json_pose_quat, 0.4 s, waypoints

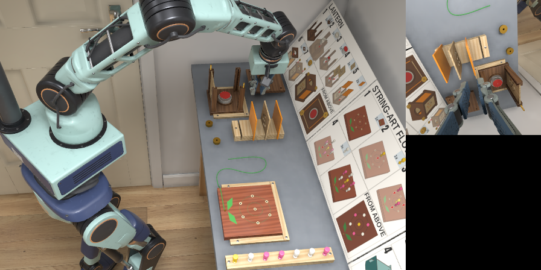R 520 -219 186, 19 23 -95, -77 64 0, 18. Base. Camera -308 -749 1061, 49 44 -75, 69 -72 3
{"arm": {"position": [0.520, -0.219, 0.186], "rotation": [0.137, -0.417, 0.896, 0.064], "gripper": 0.018}, "base": [0.000, 0.000, 0.000]}

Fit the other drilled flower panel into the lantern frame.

{"arm": {"position": [0.527, -0.266, 0.162], "rotation": [0.130, -0.416, 0.898, 0.060]}, "base": [-0.001, 0.000, 0.000]}
